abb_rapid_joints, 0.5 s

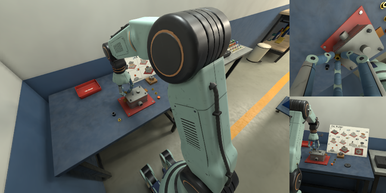R joints -4 15 91 -3 65 168, 474 28 94, -4 -3 -100, -95 -29 5, 20, tips 0 -18 146, 16 9 146, -15 9 146. Torso joints 157. Camera 47 168 554, 55 -36 -76, -55 -84 0
MoveAbsJ [-4.3,15.1,91.4,-2.8,64.8,168.3], vmax, fine, tool0;
g_MoveTo 19.7;
Set_thumb [0.0,-17.9,146.5];
Set_index [15.5,9.2,146.3];
Set_middle [-15.3,8.7,146.0];
Set_torso [157.0];

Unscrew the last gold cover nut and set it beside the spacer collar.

MoveAbsJ [-4.5,15.0,91.5,-3.1,64.7,159.7], vmax, fine, tool0;
g_MoveTo 10.5;
Set_thumb [0.0,-12.9,146.5];
Set_index [11.5,7.2,146.3];
Set_middle [-12.3,6.7,146.1];
